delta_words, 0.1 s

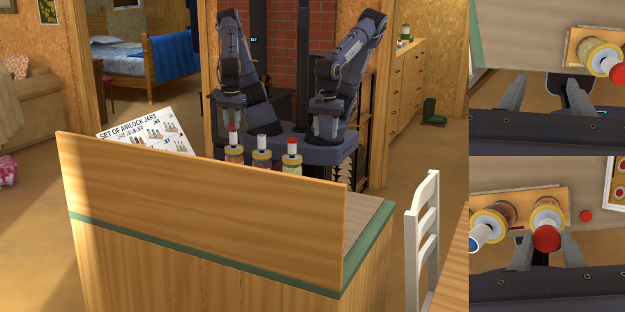R -28 544 1799, 0 100 0, -86 0 52, 37. L 301 532 1623, 0 100 0, -85 0 52, 55. Base. Camera 783, -1 35 94, 100 3 0

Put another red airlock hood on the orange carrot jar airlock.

R down 2 away 1 tipaway 2 tipright 1 close 10 L right 0 B500500500
